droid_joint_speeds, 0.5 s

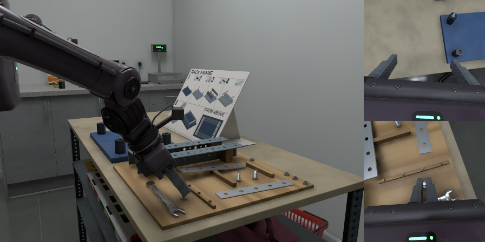R joints 62 94 -86 129 -39 -36 -58, 436 -371 36, 56 -12 -82, -21 -98 0, 6. L joints 68 130 -61 135 -52 16 -81, 358 432 217, 56 -11 -82, -20 -98 0, 110. Torso joints 721. Base. Camera 162 -903 309, 45 87 -20, 89 -46 -1

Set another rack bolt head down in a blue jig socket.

[0.09, -0.01, 0.13, 0.04, -0.26, 0.07, 0.14, 0.97, 0.00, 0.00, 0.00, 0.00, 0.00, 0.00, 0.00, 0.00, 0.000, 0.000, 0.000, 0.000]
